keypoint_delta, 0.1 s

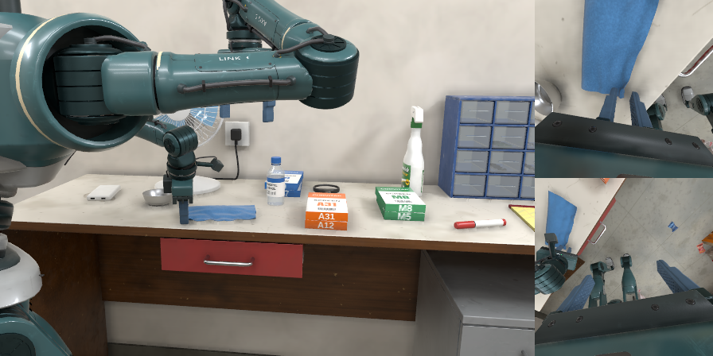R -42 75 906, 0 100 0, 72 0 -69, 110. L -205 345 1110, -5 94 33, 14 33 -93, 23. Base. Camera 469, 0 22 98, 100 -1 0

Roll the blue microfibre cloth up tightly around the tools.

L501491499502503492500501501 B500500500
